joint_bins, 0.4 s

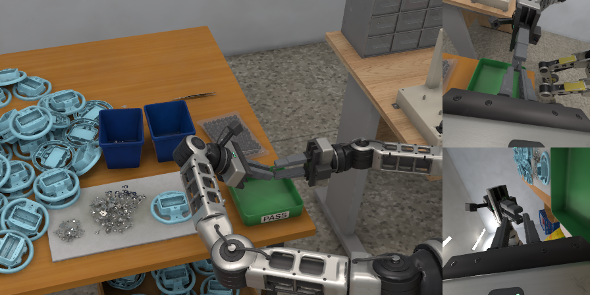R joints 75 -4 -87 58 -7 28 -9, 488 272 132, 0 100 0, 0 0 -100, 26. L joints 76 62 -66 67 140 -92 97, 488 305 130, 0 -87 -50, -100 0 0, 12. Torso joints 219. Camera -650 806 1304, 71 -24 -66, -30 -95 3

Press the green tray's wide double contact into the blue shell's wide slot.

128 128 128 128 128 128 128 0 128 128 128 128 128 128 128 0 128
